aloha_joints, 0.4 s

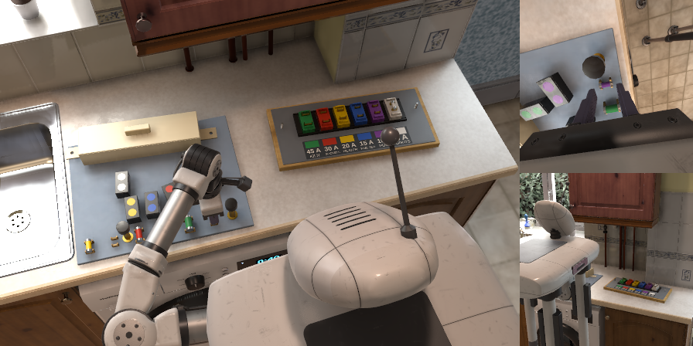R joints -92 98 76 132 74 94 52, 553 140 64, 1 -1 -100, -100 7 -1, 36. Torso joints 615. Base. Camera -58 200 1252, 49 -14 -86, -30 -95 -1
[-1.604, 1.716, 1.319, 2.304, 1.289, 1.646, 0.911, 0.32, 0.615, 0.000, 0.000, 0.000]

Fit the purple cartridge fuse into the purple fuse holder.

[-1.606, 1.683, 1.394, 2.321, 1.364, 1.611, 0.902, 0.32, 0.615, 0.000, 0.000, 0.000]
